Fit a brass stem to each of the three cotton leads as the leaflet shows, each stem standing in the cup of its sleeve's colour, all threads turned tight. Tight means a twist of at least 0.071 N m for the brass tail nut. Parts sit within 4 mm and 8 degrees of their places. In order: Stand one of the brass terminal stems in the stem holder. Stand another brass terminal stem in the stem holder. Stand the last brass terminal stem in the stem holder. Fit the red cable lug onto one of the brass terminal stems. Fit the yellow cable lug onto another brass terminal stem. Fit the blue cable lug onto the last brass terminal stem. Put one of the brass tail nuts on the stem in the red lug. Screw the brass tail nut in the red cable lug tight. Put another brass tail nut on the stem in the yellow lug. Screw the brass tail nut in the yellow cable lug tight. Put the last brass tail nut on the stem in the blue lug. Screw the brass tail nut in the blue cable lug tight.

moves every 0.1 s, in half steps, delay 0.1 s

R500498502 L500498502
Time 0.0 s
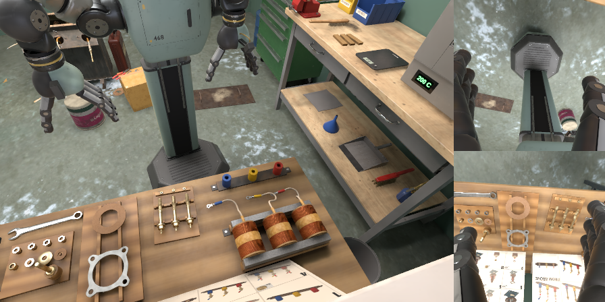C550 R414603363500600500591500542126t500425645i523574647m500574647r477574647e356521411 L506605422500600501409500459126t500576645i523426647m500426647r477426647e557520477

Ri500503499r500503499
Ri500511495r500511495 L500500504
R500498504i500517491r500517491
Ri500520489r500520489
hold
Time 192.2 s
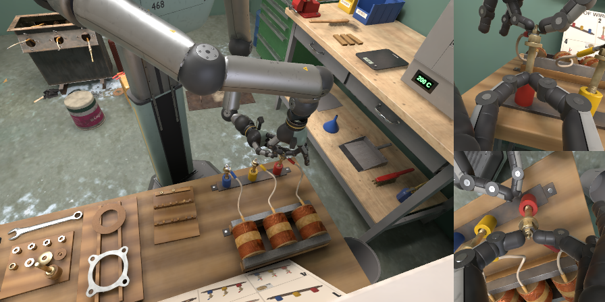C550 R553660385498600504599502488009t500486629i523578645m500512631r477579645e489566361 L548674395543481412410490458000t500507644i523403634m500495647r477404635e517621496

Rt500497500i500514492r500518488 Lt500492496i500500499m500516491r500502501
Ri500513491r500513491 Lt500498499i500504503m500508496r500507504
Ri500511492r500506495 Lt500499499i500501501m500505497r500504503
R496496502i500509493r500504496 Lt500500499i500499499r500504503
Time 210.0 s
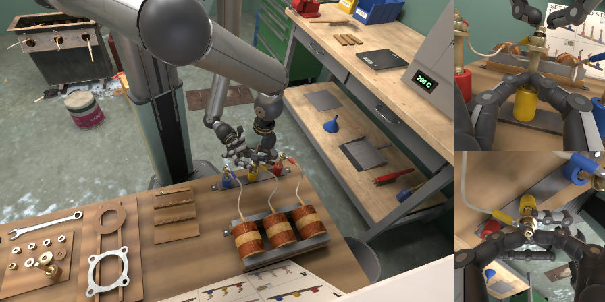C550 R528658378498600504403497524007t500487629i523602630m500511631r477600632e483539342 L527673381543481412410490459000t500508644i523405636m500495647r477407637e505624486

R496502498500506500500t500500499m500498499
R496502498500530500500t500506495i500499501m500490493r500501499
R498502498500558502500t500512492i500496503m500482487r500498501
R498502498498586502500t500516489i500493506m500477482r500495504
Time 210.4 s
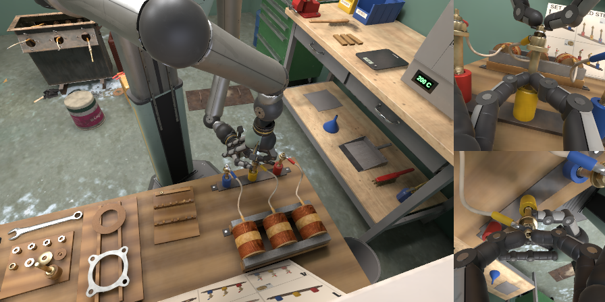C550 R528659378498600504406497534004t500487629i523602630m500509631r477599632e482540341 L527673381543481412409490459000t500508644i523405636m500495647r477407637e505624486

R498502500498608502500i500493506r500494504
R500502500498616502500i500494505r500496503
R500502498498616504500i500493505r500497502e490536495
R500502498498616504500i500494504
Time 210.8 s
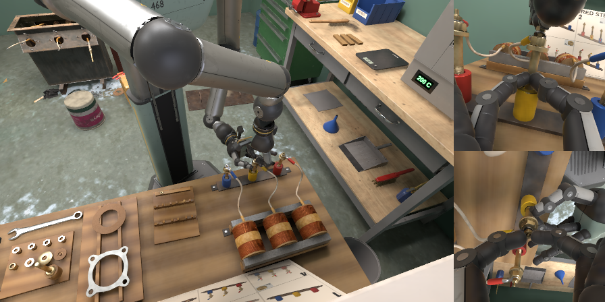C550 R529659378498600504454495589004t500488629i523595636m500509631r477590639e479548338 L527673381543481412410490459000t500508644i523405636m500495647r477407637e505624486

R500502498498616504500
R500502498496620504500i500496503m500476482r500501499
R498502498496608502500i500495503e490530499
R498502496498568500500
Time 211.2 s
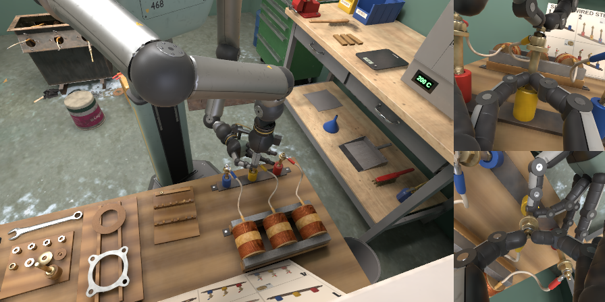C550 R529659378497600504539497592004t500488629i523589640m500509631r477587642e476556338 L527673381543481412410490459000t500508644i523405636m500495647r477407637e505624486

R498502496500526500500i500499500
Ri500499500
Ri500498501
Rt500512492m500481488r500504498
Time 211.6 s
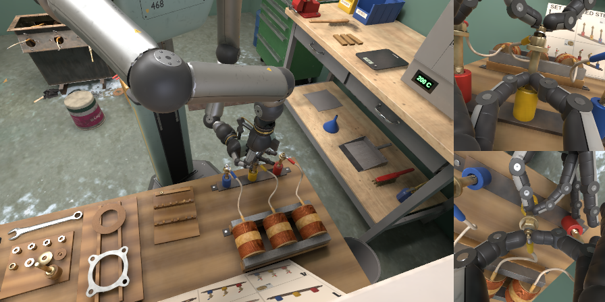C550 R529659378498600504565498576004t500488629i523585642m500509631r477584643e475558337 L527673381543481412409490459000t500508644i523405636m500495647r477407637e505624486

R498500496t500504498i500500501m500493497r500501499
R498498496t500499500i500501499m500500501r500500501
Rm500501500r500499501
R498496496500494500500t500498500
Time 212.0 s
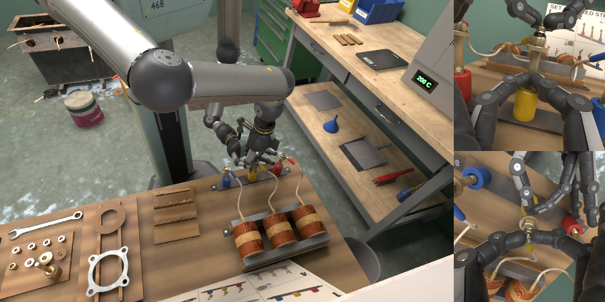C550 R529659378498600504565498576004t500488629i523584643m500509631r477586642e475558337 L527673381543481412409490459000t500508644i523405636m500495647r477407637e505624486

R498496498502470500500i500501499m500502499
R498498500502442498500t500498500i500504498m500503499r500503498
R498498498502412496500
R498498498502394496500i500510494m500502500r500510493e512464503
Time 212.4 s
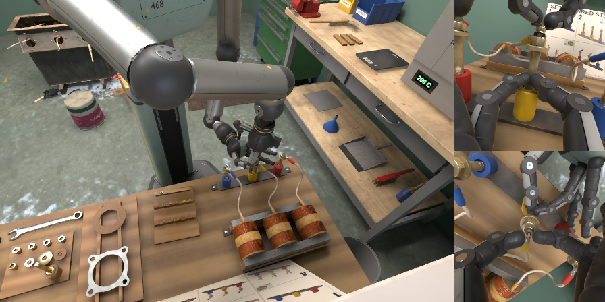C550 R529658378498600504538497592008t500486629i523586641m500512631r477585642e476556337 L527673381543481412410490459000t500508644i523405636m500495647r477407637e505624486

R498500498504386496500i500511492r500510493
R498500498504382498500i500511492r500509493
R496498496502386498500i500509493r500509493
R496498498502384496500r500508494e519458512
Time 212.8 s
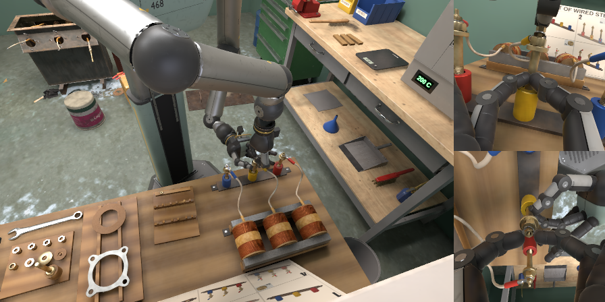C550 R529658378497600504455495589010t500485629i523598633m500513631r477595635e478549338 L527673381543481412410490459000t500508644i523405636m500495647r477407637e505624486

R496500498504382496500i500503497
R498502496504392496500
R498500496502434498500t500501500r500502498
R498500496500474500500i500503497
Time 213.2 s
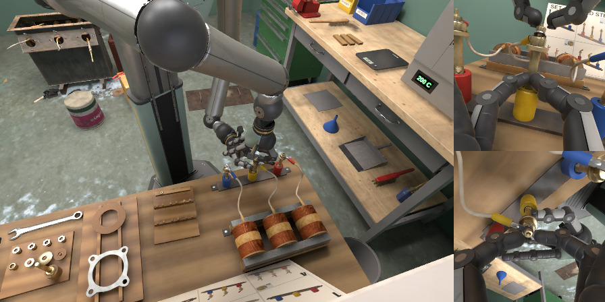C550 R528659378498600504404497529010t500485629i523600632m500513631r477601631e482541341 L527673381543481412409490459000t500508644i523405636m500495647r477407637e505624486

hold
hold
R498502500502502498500t500502500i500503497m500498500r500502498
R498504500t500505500m500495500
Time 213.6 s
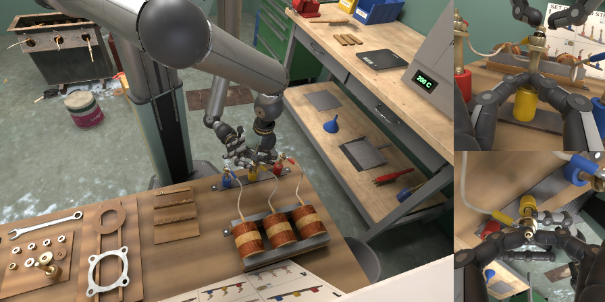C550 R529659378498600504403497524009t500486629i523600632m500513631r477601631e482540341 L527673381543481412409490459000t500508644i523405636m500495647r477407637e505624486

hold
R498500500500506500500t500499500m500495500
R498500500500530502500t500500499m500499499
R498502500500558502500t500506496i500502498m500490494r500501499
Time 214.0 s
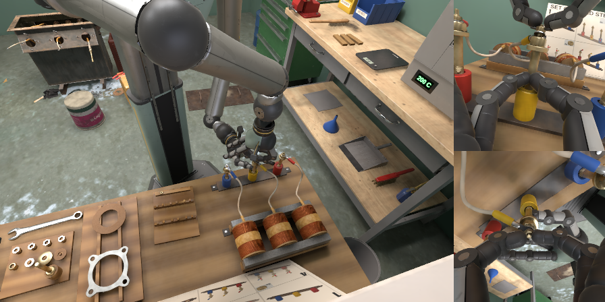C550 R529659378498600504404497529005t500487630i523599632m500510631r477600631e482540341 L527673381543481412409490459000t500508644i523405636m500495647r477407637e505624486

R498502498498588502500t500512492i500499501m500483488r500498502
R498502498498608504500t500516489i500496503m500477482r500495504e485530489
R498502500498616504500i500494504r500493505
R498502500498616504500i500494505m500476482r500493505
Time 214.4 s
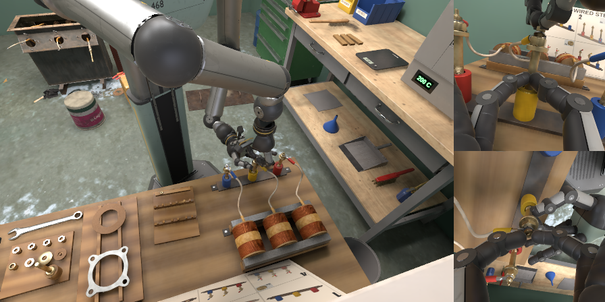C550 R529659378498600505445495584005t500488629i523596635m500510631r477597634e479546339 L527673381543481412409490459000t500508644i523405636m500495647r477407637e505624486

R498502500498616504500i500493505r500493505
R498502500498618504500i500493504r500493504
R498502500498616504500i500494504r500493504e488532497
R498502500498608504500
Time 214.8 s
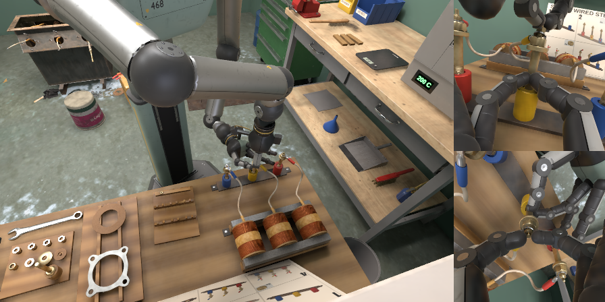C550 R529659378498600505529496595005t500488629i523588640m500510631r477588640e476555337 L527673381543481412410490459000t500508644i523405636m500495647r477407637e505624486

R498502500498568502500i500495503r500494503
R498502500500524500500i500497501r500494503
hold
Ri500499501r500496502
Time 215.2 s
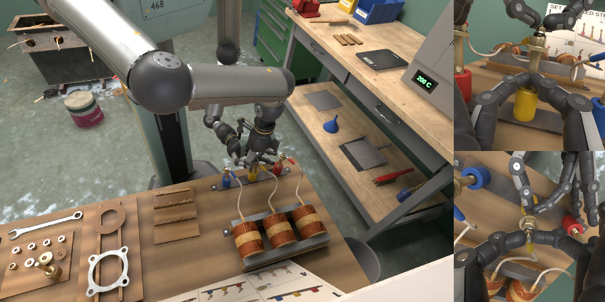C550 R529659378498600504566498575005t500488629i523583643m500510631r477581644e475559337 L527673381543481412409490459000t500508644i523405636m500495647r477407637e505624486

Rt500512492i500498501m500481487r500498501
R498500500t500504498i500499501m500493497r500501500
R498498500t500499500m500500501r500502499
Ri500501499m500501500
R498496498500494500500t500499500
R498496498502470498500t500498500m500502500
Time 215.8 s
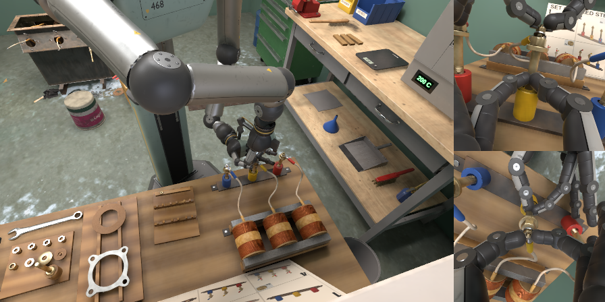C550 R529659378498600505565498576005t500487630i523582644m500510631r477581644e475559337 L527673381543481412410490459000t500508644i523405636m500495647r477407637e505624486

R498498498502440498500i500503498m500503500r500503498
R496500498502414496500i500506497r500506497
R498498498502394496500i500512493r500513492e512464503
R498498496502384496500t500500499i500513491r500513491
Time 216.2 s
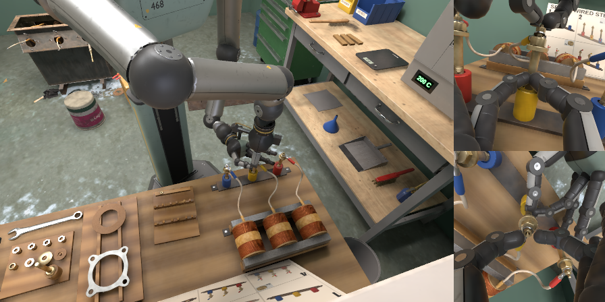C550 R529658379498600505520496598010t500485630i523586641m500512631r477585642e476556337 L527673381543481412409490459000t500508644i523405636m500495647r477407637e505624486

R498498498502384496500i500511492r500513491
R496500498502384496500i500508493r500510493e517462509
R496500496504384496500i500506495
R498500496504384496500i500504496r500504497
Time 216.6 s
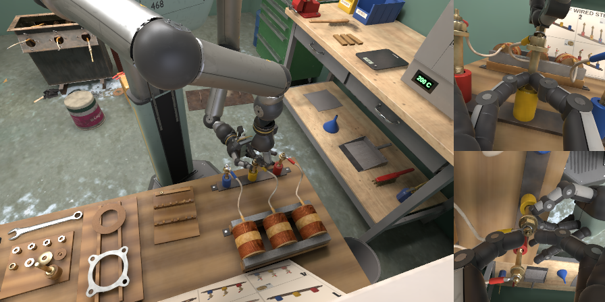C550 R529658379498600504437496578010t500485629i523599632m500513631r477600631e479547339 L527673381543481412410490459000t500508644i523405636m500495647r477407637e505624486

R498500496502390496500
R498500498502430498500
R498500498i500501499
R496500496500498500500
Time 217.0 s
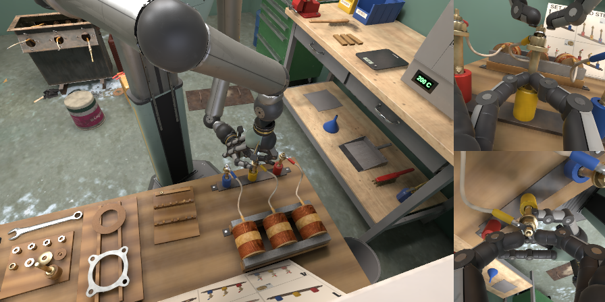C550 R529658378498600505403497525010t500486629i523602629m500513631r477602630e482541341 L527673381543481412409490459000t500508644i523405636m500495647r477407637e505624487

hold
Rt500502500m500498499
R498502498500500498500t500505500m500494499
R498504498500498498500
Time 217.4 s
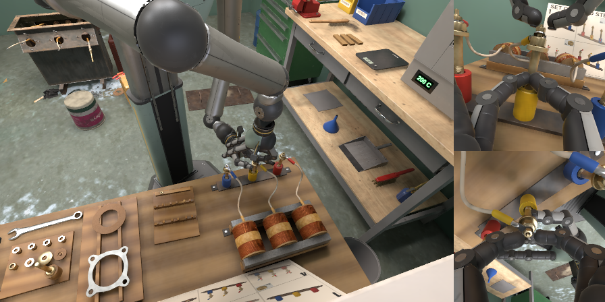C550 R529659378498600505403497525009t500486629i523602629m500512631r477602630e481541341 L527673381543481412410490459000t500508644i523405636m500495647r477407637e505624487

Rt500499500m500495500
R498500496500504502500t500502498m500496498
R498500498498530502500t500508494i500498502m500487491r500498502e500504502
R498502498498560502500t500514491i500496504m500480485r500495504
